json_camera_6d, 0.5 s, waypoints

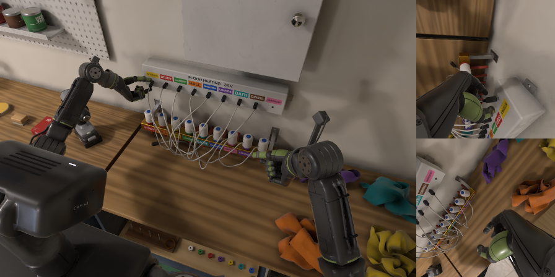R 139 54 737, -74 -9 67, 59 41 70, 16, tips 15 25 124, 15 69 125, 6 43 74, -10 40 66, -22 39 59. L -235 -210 1077, 90 -25 36, 10 -68 -73, 16, tips 15 -25 125, 15 -69 125, 7 -44 74, -10 -40 66, -21 -39 59. Base. Camera 875, 1 -70 -72
{"right": {"position": [0.139, 0.054, 0.737], "rotation": [0.337, -0.907, 0.251, 0.587, 0.411, 0.697], "gripper": 0.016, "thumb": [0.015, 0.025, 0.124], "index": [0.015, 0.069, 0.125], "middle": [0.006, 0.043, 0.074], "ring": [-0.010, 0.040, 0.066], "little": [-0.022, 0.039, 0.059]}, "left": {"position": [-0.235, -0.210, 1.077], "rotation": [-0.420, -0.694, 0.584, 0.103, -0.676, -0.730], "gripper": 0.016, "thumb": [0.015, -0.025, 0.125], "index": [0.015, -0.069, 0.125], "middle": [0.007, -0.044, 0.074], "ring": [-0.010, -0.040, 0.066], "little": [-0.021, -0.039, 0.059]}, "base": [0.000, 0.000, 0.000]}

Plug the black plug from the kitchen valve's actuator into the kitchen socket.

{"right": {"position": [0.139, 0.054, 0.737], "rotation": [0.337, -0.907, 0.251, 0.586, 0.411, 0.698], "gripper": 0.016, "thumb": [0.014, 0.025, 0.124], "index": [0.015, 0.069, 0.125], "middle": [0.006, 0.043, 0.074], "ring": [-0.010, 0.040, 0.066], "little": [-0.021, 0.039, 0.059]}, "left": {"position": [-0.233, -0.210, 1.079], "rotation": [-0.422, -0.694, 0.584, 0.102, -0.676, -0.730], "gripper": 0.009, "thumb": [0.015, -0.030, 0.125], "index": [0.015, -0.064, 0.125], "middle": [0.007, -0.044, 0.073], "ring": [-0.010, -0.040, 0.065], "little": [-0.021, -0.039, 0.059]}, "base": [0.000, 0.000, 0.000]}
